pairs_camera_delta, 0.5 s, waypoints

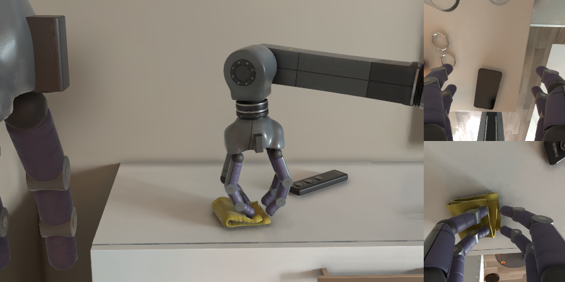R 89 122 1014, 8 95 30, 99 -11 7, 21, tips 22 -20 176, 22 21 176, -22 20 176, -22 -20 176. L -117 96 259, -1 96 29, -5 -29 95, 151, tips 22 88 176, 22 -88 176, -22 -88 176, -22 88 176. Camera 444, 1 -96 -29

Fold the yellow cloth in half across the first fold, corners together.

R: position x=-11 y=-12 z=-3 rotation rx=-0.5 ry=+0.6 rz=+5.9 grip=-20 thumb thumb_x=+0 thumb_y=+3 thumb_z=+0 index index_x=+0 index_y=-3 index_z=+0 middle middle_x=+0 middle_y=-4 middle_z=+0 ring ring_x=+0 ring_y=+3 ring_z=+0 | L: position x=+0 y=+0 z=+0
